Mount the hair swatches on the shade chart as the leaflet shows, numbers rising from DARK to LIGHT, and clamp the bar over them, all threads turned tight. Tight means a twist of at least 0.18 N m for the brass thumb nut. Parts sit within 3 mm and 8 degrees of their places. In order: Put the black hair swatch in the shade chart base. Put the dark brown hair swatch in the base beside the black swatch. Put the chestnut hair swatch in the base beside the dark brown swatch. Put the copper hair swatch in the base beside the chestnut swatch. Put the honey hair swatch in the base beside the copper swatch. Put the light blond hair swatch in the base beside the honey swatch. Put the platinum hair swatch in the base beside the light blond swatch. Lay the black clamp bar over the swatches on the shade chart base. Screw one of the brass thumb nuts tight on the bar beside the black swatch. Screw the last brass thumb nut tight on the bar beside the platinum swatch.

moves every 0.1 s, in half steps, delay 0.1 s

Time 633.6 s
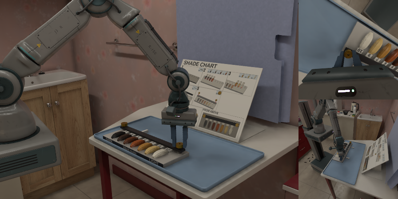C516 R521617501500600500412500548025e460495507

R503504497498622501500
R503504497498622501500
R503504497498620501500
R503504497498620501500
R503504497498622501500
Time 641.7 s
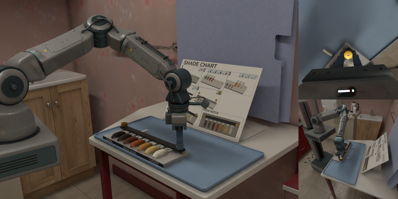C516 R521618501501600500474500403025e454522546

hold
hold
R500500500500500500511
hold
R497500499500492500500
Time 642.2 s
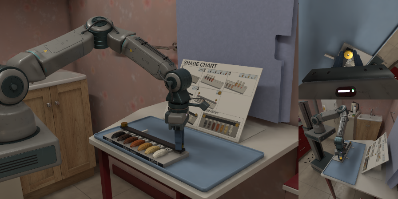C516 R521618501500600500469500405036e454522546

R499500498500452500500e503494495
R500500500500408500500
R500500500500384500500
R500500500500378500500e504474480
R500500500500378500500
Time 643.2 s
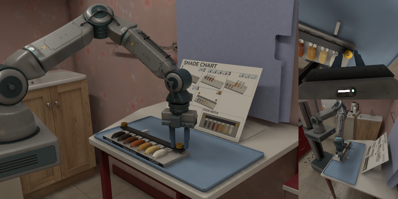C516 R521618501500600500598500482036e456510536

R499498498502378499500e506470467
R499500498502378499500
R499500503500378500500
R500500500501378497500
R500498500502378499500
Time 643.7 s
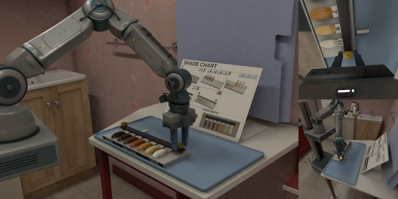C516 R521618501500600500563500578036e458502526

R500500500500378500500e505480463
R500500500500378500500
R498500501502378499500
R500498500502378499500
R500500500502380499500e507486460
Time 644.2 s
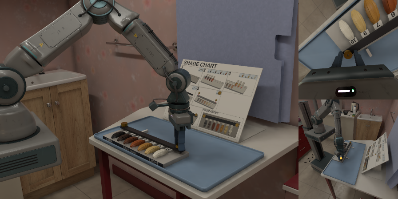C516 R521618501500600500462500592036e460497515

R500500500502380499500
R499500498502386499500
R501500497499426498500
R500498500499470498482
R499500503
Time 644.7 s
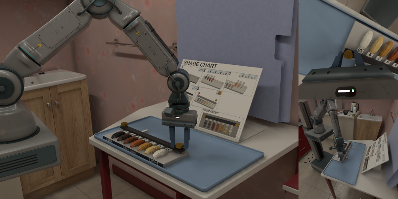C516 R521618501500600500405501532036e461495507

hold
hold
R500500500501508502500
R500500500501548502500
R500500500500592500490
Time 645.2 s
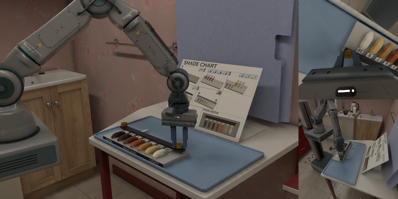C516 R521618501500600500406500535025e461495509

R500500500498618501500e494516548
R500500500499622503500
R500500500499622503500
R500502500498622501500
R500502500498622501500e493524550
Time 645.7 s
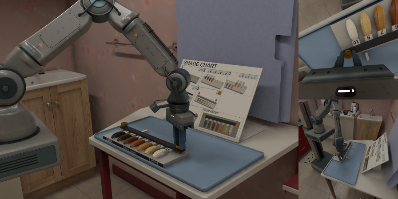C516 R521618501500600500481500598025e459499519

R500502500498622501500
R500502500498620501500
R500502500499620503500
R500502500499622503500e493532546
R500500500499622503500
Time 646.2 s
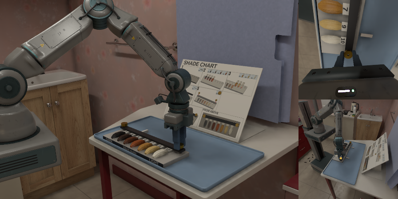C516 R521618501500600501577499564025e457505530

R500500500498622501500
R500500500498622501500
R500500500499622503500e494534535
R500500500499622503500
R500500500499622503500
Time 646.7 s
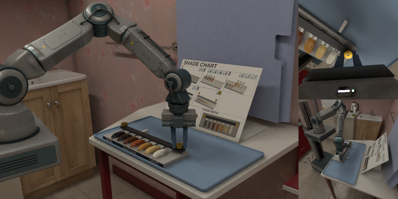C516 R521618501500600500593500463025e455513539

R500500500499622503500e496534528
R500500500500622500500
R500500500500622500500
R500500500498622501500e496532522
R500500500499614503500
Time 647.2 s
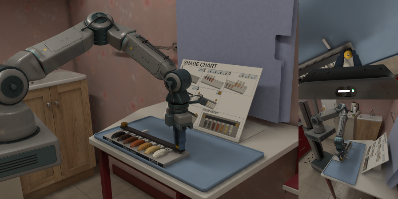C516 R520618501501600500512500401025e454520545

R500500500501574502500
R500500500500532500500
hold
hold
R502500499500500500511
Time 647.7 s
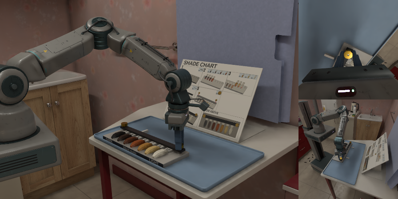C516 R520618501500600500468500405025e454522547

hold
hold
hold
R498500501500492500500
R498500501500452500500e501494496
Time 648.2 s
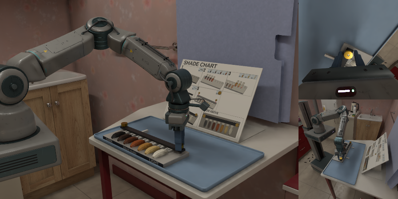C516 R521618501500600500470500405036e454522547

R499500498500408500500
R499500498500384500500
R502500499501378497500e504472480
R501500502502378499500
R500500500500378500500
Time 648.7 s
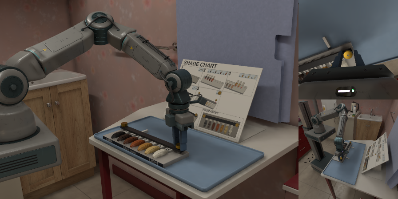C516 R521618501500600500559500419036e455517542

R500500500500378500500
R500500500502378499500e504472474
R500498500502378499500
R500500500500378500500
R500500500499378498500
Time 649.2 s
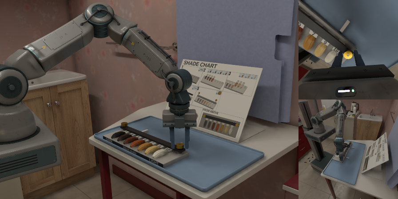C516 R521618501500600500599500513036e456509535

R500500500502378499500e506474467
R497498499502378499500
R500498500502378499500
R500500500500378500500
R500500500500378500500
